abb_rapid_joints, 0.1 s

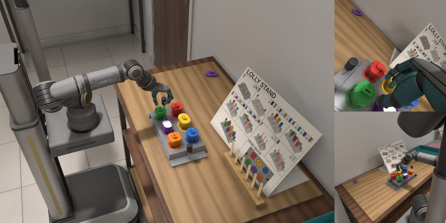R joints -53 -54 -61 122 -54 54 15, 381 -179 154, 1 -1 -100, 99 -13 1, 30, tips 13 16 106, 20 65 107, 4 51 100. Torso joints 423. Base. Camera 47 -1166 1046, 25 70 -67, 94 -34 0
MoveAbsJ [-52.6,-54.1,-61.3,122.1,-54.5,54.2,14.6], vmax, fine, tool0;
g_MoveTo 29.7;
Set_thumb [12.7,15.6,105.6];
Set_index [19.5,64.8,106.9];
Set_middle [4.4,51.0,100.4];
Set_torso [422.7];
Set_base [0.0,0.0,0.0];

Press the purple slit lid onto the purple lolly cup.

g_MoveTo 57.1;
Set_thumb [12.7,-10.4,103.6];
Set_index [13.5,88.8,103.9];
Set_middle [5.4,36.0,64.4];
Set_base [0.0,0.1,0.0];
